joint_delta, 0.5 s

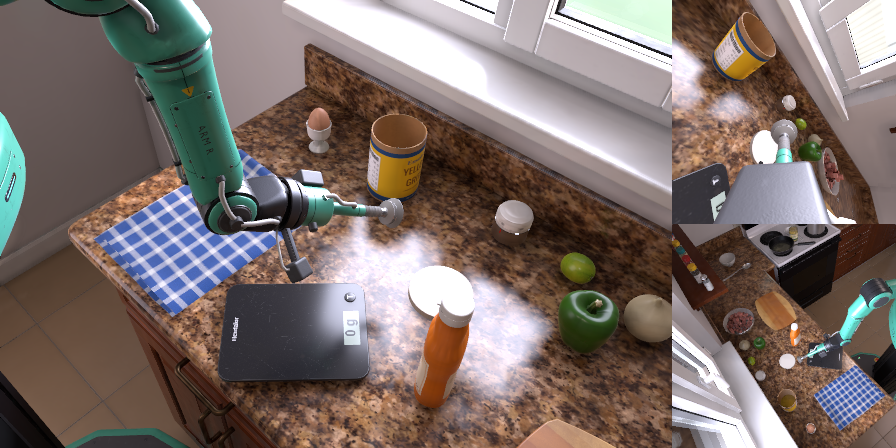R joints -23 43 34 96 0 -55 -67, 597 231 155, 81 35 -47, 55 -19 81, 40. Torso joints 948. Camera 477 -347 769, 4 67 -74, 100 -4 2

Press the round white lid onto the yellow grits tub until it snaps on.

R417668524347499337370500
